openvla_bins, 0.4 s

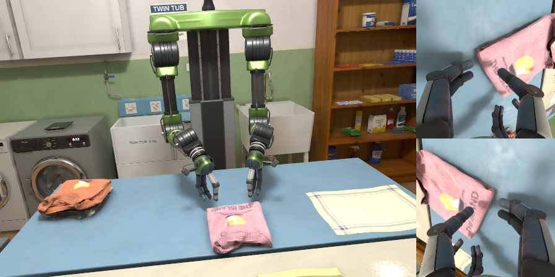R 10 212 1090, 25 97 1, -51 12 85, 43, tips 0 -31 146, 12 30 146, -12 29 147. L 166 198 1106, -9 100 -1, -41 -4 -91, 42, tips 0 30 146, 12 -29 147, -12 -29 147. Base. Camera 1458, -6 -95 -31

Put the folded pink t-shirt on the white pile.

130 136 129 130 126 128 87 128 128 128 128 128 128 128 128 128 128 136 128 128 128 128 85 128 128 128 128 128 128 128 128 128 128 128 128
